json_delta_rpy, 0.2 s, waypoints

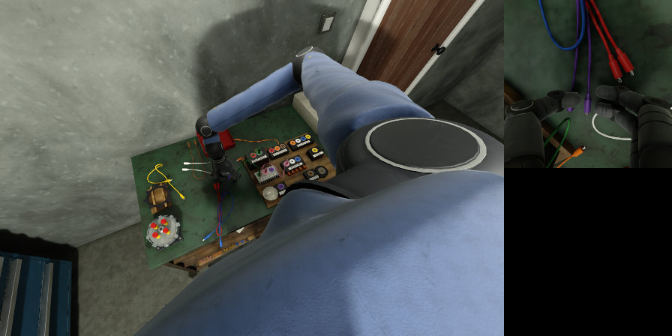R 573 -265 831, -12 -7 -99, 84 53 -14, 22, tips 0 -23 159, 15 22 160, -15 21 160. Base. Head -39 58. Camera 112 -50 1743, 41 -33 -85, -63 -77 0

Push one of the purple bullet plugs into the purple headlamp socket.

{"arm": {"position": {"x": -1.0, "y": 0.1, "z": -9.2}, "rotation": {"roll": 0.1, "pitch": -0.3, "yaw": 0.0}, "thumb": {"thumb_x": 0.0, "thumb_y": -0.3, "thumb_z": -0.1}, "index": {"index_x": 0.0, "index_y": -0.1, "index_z": 0.1}, "middle": {"middle_x": 0.0, "middle_y": 0.4, "middle_z": -0.3}}, "head": {"pan": 0.1, "tilt": 0.0}}
